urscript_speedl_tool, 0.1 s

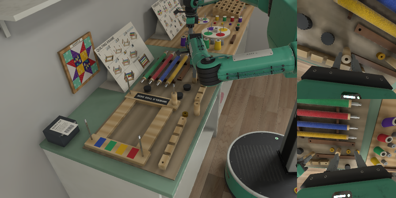R 199 663 1470, 0 100 0, 20 0 98, 50. L 187 789 1215, 0 100 0, 19 0 98, 29. Base. Camera 1677, -6 61 79, 99 10 0

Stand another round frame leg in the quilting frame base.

speedl(in_tool([0.000, 0.000, 0.000, 0.00, 0.00, 0.00]), a=5) # right
rq_move(139) # right
speedl(in_tool([0.000, 0.000, -0.035, 0.02, -0.02, 0.00]), a=5) # left
rq_move(255) # left
set_base([0.000, 0.000, 0.00])
